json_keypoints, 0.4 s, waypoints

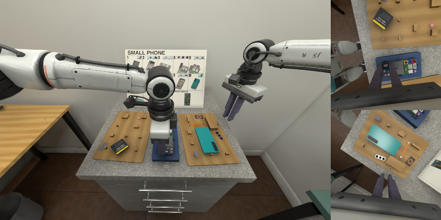R 531 -274 67, 0 0 -100, 90 44 0, 14. L 397 13 35, 0 0 -100, 100 -2 0, 23. Base. Head 0 40. Camera 155 0 418, 76 0 -64, 0 -100 0
{"right": {"points": [530.8, -273.8, 187.0, 515.6, -281.4, 67.0, 546.5, -266.4, 67.0]}, "left": {"points": [397.0, 12.5, 155.0, 417.9, 12.3, 34.9, 375.2, 13.0, 35.0]}, "base": [0.0, 0.0, 0.000], "head": [0.000, 0.700]}

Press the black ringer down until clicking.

{"right": {"points": [530.8, -273.7, 187.1, 515.6, -281.4, 67.1, 546.5, -266.4, 67.1]}, "left": {"points": [396.8, 13.0, 157.9, 420.1, 12.8, 37.9, 373.7, 13.5, 37.9]}, "head": [0.002, 0.700]}
